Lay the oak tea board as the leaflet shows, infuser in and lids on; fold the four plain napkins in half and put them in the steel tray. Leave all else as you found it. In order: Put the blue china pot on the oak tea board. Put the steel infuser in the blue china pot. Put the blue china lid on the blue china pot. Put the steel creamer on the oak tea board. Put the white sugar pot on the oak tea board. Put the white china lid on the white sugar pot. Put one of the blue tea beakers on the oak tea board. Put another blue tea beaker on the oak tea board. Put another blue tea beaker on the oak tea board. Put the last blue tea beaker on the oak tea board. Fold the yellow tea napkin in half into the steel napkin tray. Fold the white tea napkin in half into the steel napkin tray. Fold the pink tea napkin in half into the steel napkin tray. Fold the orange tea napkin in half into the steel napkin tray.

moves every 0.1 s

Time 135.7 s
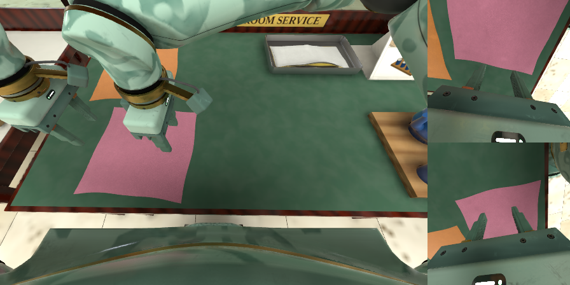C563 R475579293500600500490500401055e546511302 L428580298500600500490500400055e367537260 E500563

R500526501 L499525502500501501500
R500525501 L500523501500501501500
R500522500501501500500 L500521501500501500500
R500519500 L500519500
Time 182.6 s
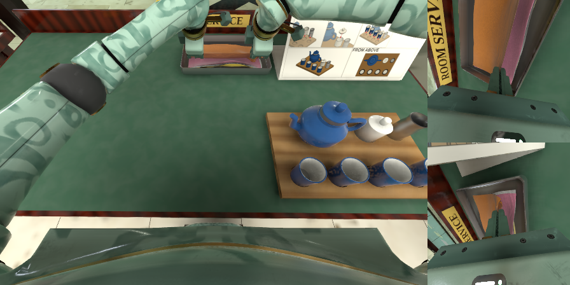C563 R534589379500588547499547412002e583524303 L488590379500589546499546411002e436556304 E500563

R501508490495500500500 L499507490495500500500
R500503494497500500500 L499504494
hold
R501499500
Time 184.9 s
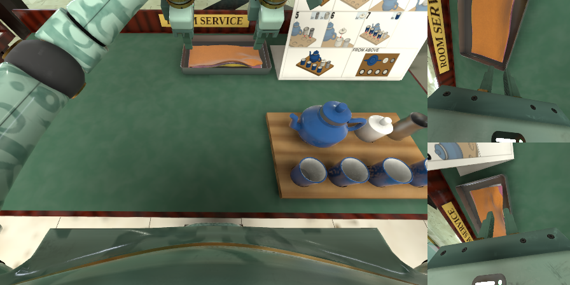C563 R531570367500595532499532405022e583511300 L483570367500595532500532405022e431546306 E500563

R497483490495500500500 L493483491495500500500
R497486492496500500500 L495486493496500500500
R498492496497500500500 L496492496497500500500
hold
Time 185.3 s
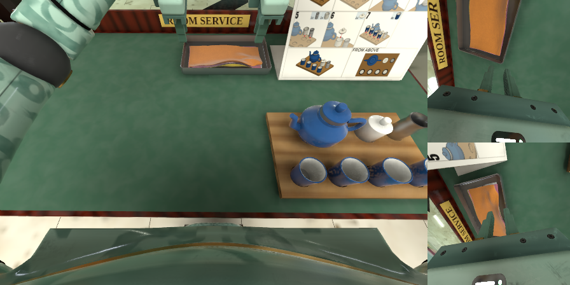C563 R530565364500597526499526403022e582508299 L480565364501596527499527404022e429541307 E500563

R500500499
hold
R500498498500500500540 L500499498500500500540
R500496491499500500540 L497496491499500500540
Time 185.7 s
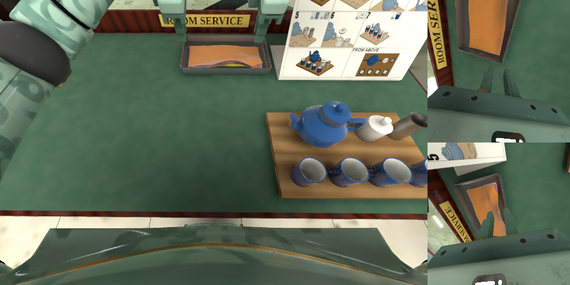C563 R530565364500597526499526403034e582508299 L480565364500597526499526403024e429540307 E500563

R500493483498500500540 L493493483497500500540
R499490475496500500540 L489489474496500500540
R498487469495501500536 L486487468495500500540
R498486464494501499500 L484486464494500500517
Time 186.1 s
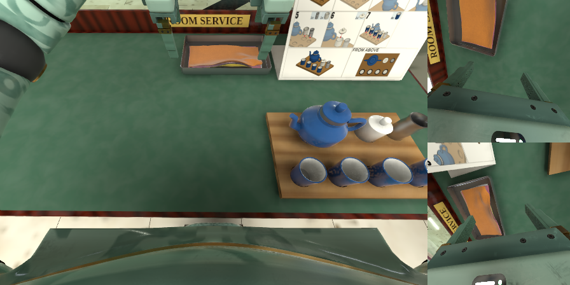C563 R529561354500598521499521402110e585504296 L476561354500598522499522402104e420536305 E500563

R498485461493500499500 L484485461493500500500
R498484460493500500500 L483485460492500500500
R498484460493500500500 L483485460492499500500
R498485462493500500500 L483485461492499500500
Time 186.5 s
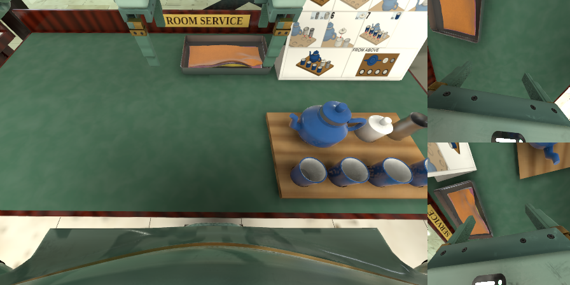C563 R529555338501599512499512401110e589499292 L469555338500599512500512401110e408526301 E500563

R498486464493500500500 L484485463493500500500
R499487467494500500500 L486486467494500500500e480477485
R499488471495500500500 L488488471494500500500e482475484
R499490476496500500500 L490490475495500500500
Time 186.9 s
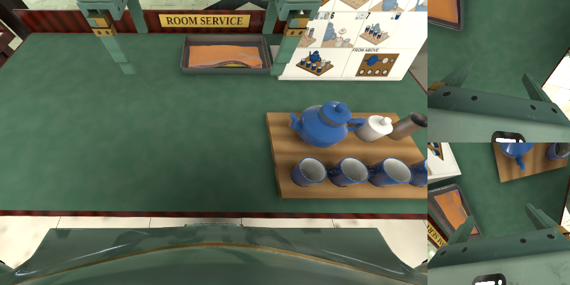C563 R528549324501600504499504400110e592496289 L463550325500600504500504400110e399517295 E500563

R499492481496501500500 L492492480496500500500
R499495489 L496495489
L499498496
hold
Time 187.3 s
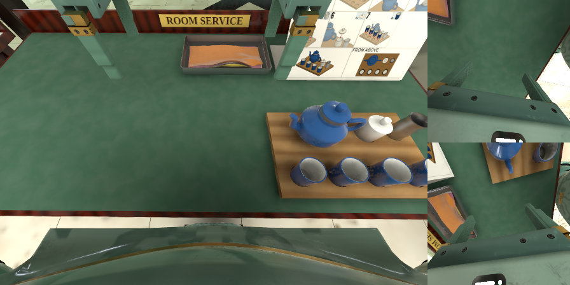C563 R527547319501600501498501400110e593494288 L460547319500600501500501400110e396514292 E500563

hold
hold
hold
hold
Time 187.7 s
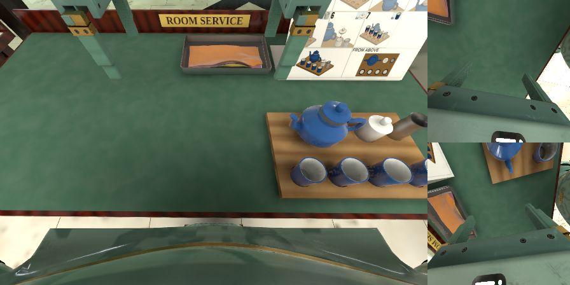C563 R527547319501600500498500400110e593494288 L460547319500600500500500400110e396514292 E500563

hold
hold
hold
hold
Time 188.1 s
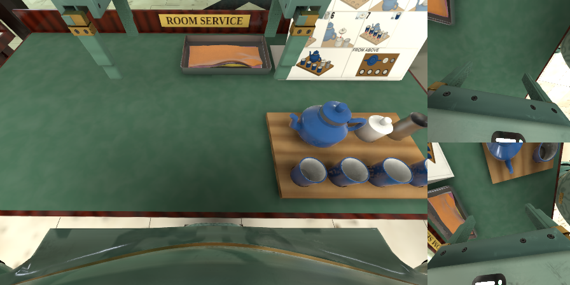C563 R527547319501600500498500400110e593494288 L460547319500600500500500400110e396514292 E500563

done
